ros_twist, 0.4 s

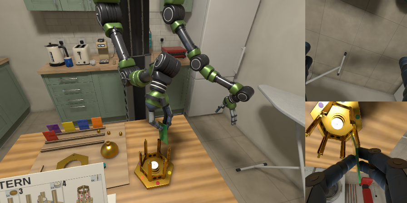R 697 -201 1093, 27 10 -96, -14 99 6, 0, tips 0 -7 145, 12 7 146, -12 7 146. L 568 400 839, 0 0 -100, -100 0 0, 126, tips 0 75 145, 12 -74 147, -12 -74 147. Base. Camera 1056 -428 1484, -75 38 -54, 45 89 1

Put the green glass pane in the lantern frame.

right_twist: {linear: {x: 0.009, y: 0.009, z: -0.033}, angular: {x: -0.02, y: 0.28, z: 0.13}}
right_gripper: {position: 0.000}
right_thumb: {thumb_x: 0.000, thumb_y: 0.000, thumb_z: 0.000}
right_index: {index_x: 0.000, index_y: 0.000, index_z: 0.000}
right_middle: {middle_x: 0.000, middle_y: 0.000, middle_z: 0.000}
left_twist: {linear: {x: 0.001, y: 0.001, z: -0.001}, angular: {x: 0.00, y: 0.00, z: 0.00}}
left_gripper: {position: 0.126}
left_thumb: {thumb_x: 0.000, thumb_y: 0.000, thumb_z: 0.000}
left_index: {index_x: 0.000, index_y: 0.000, index_z: 0.000}
left_middle: {middle_x: 0.000, middle_y: 0.000, middle_z: 0.000}
cmd_vel: {linear: {x: 0.000, y: 0.000}, angular: {z: 0.000}}
